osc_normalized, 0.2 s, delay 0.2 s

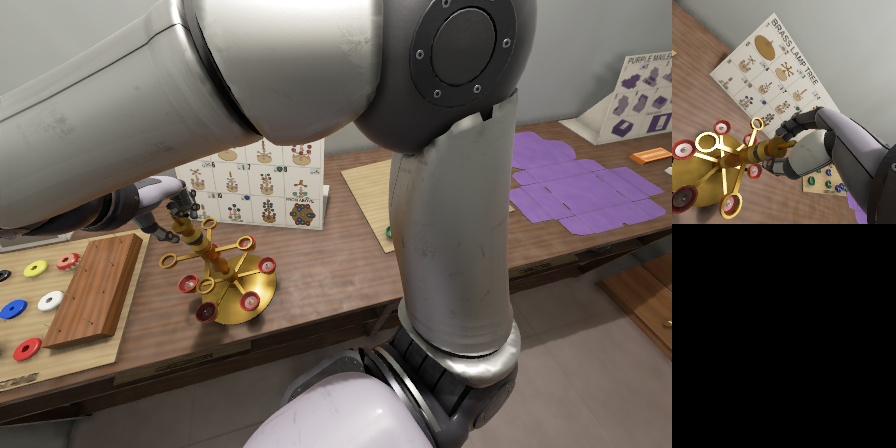R 414 66 274, 0 0 -100, 81 -59 0, 33, tips 12 16 104, 20 62 105, 5 62 105, -8 35 48. Base. Head -31 54. Camera 113 -38 558, 51 -30 -81, -51 -86 0

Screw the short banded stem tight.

[-0.001, 0.000, -0.002, -0.002, 0.004, 0.662, 0.07, 0.000, 0.000, 0.000, 0.000, 0.000, 0.000, 0.000, 0.000, 0.000, 0.000, -0.003, 0.007, 0.000, 0.000, 0.000, 0.000, 0.000]
